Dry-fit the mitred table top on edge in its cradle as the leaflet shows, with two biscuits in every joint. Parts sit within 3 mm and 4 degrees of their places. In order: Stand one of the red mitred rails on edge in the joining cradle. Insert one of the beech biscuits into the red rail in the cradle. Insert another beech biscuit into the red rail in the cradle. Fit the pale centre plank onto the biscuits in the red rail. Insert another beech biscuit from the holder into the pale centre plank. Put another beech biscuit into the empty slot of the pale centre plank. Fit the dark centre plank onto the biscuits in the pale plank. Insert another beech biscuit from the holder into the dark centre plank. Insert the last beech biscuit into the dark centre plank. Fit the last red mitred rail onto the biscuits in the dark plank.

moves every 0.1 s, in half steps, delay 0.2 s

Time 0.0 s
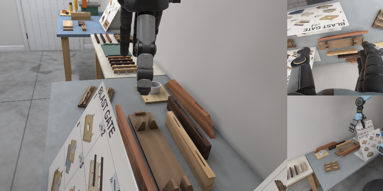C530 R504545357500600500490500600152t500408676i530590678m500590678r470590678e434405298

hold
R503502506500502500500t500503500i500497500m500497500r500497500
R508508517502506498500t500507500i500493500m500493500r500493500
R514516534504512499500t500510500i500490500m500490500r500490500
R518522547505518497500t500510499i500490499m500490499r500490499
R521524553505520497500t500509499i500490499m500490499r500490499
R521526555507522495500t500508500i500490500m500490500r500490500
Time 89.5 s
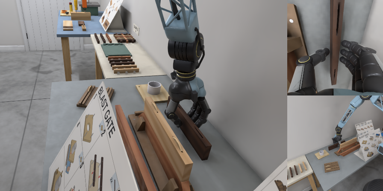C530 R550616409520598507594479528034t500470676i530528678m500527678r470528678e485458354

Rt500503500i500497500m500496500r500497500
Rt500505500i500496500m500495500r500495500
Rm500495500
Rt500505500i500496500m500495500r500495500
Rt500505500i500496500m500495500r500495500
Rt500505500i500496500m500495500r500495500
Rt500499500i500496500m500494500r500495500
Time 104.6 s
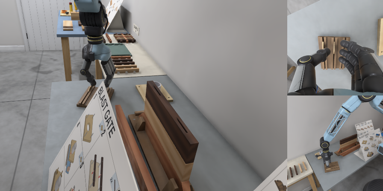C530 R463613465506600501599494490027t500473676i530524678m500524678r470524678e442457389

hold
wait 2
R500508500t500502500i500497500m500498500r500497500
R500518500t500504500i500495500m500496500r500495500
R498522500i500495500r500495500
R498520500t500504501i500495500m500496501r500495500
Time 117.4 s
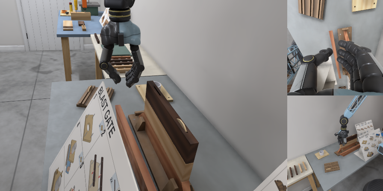C530 R489580414508600502599492508014t500481676i530517678m500518678r470518678e449424348

R435528592502508500500e478534570
R435530592500510500500
R435528592502510500500
R435528592502508500500
R435530590502508500500
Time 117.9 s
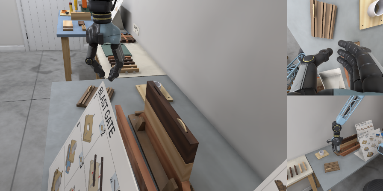C530 R474587435507600501600493501014t500481676i530517678m500518678r470517678e445431362

R438532588500510502500
R447540580502508502500
R455548565502506500500
R468556544502504500500
R478558531
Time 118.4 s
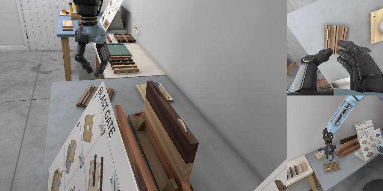C530 R458595458506600500600494493014t500481676i530517678m500518678r470517678e438443379

R488558516502502500500
R495552507
R498538502
R500524500
R498512498
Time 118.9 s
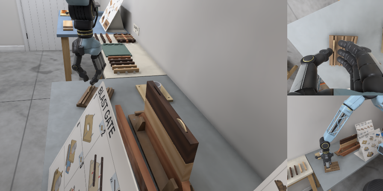C530 R453609466506600501599494490014t500481676i530517678m500518678r470517678e435454390

hold
hold
hold
hold
hold
hold
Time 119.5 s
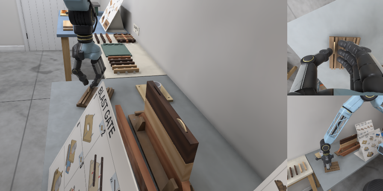C530 R452613466506600501599494490014t500481676i530517678m500518678r470517678e435456391

R500508498m500499500
R500516498
R500522498
R500520498e505514507
R500518498e505512507
R500514498e503510506
Re499506504
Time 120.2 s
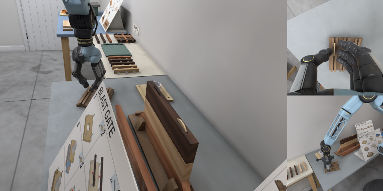C530 R452617465506600501599494490013t500481676i530517678m500517678r470517678e436458392

hold
hold
hold
hold
Rt500504500i500496500m500497500r500497500
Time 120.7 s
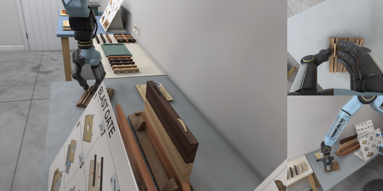C530 R452619465506600501599494490013t500481676i530517678m500517678r470517678e436459393

Rt500506500i500495500m500496500r500495500
Ri500494500m500496500
Rt500500499i500494500m500496500r500495500
Ri500494499m500496500r500495500
Rt500498500i500498500m500496500r500495500
Ri500500499m500495500r500495500
R498502500t500502500i500499500m500500499r500499500
